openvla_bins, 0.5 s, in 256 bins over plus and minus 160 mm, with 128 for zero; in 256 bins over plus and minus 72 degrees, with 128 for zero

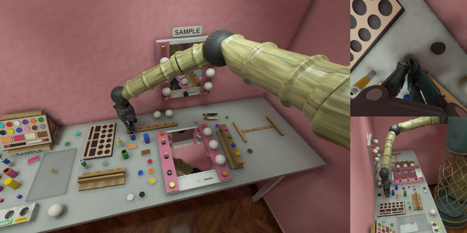R -256 61 923, 1 70 72, 78 -45 43, 7. Camera 1541, 0 -70 -72

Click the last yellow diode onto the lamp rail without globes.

129 101 98 128 128 128 11
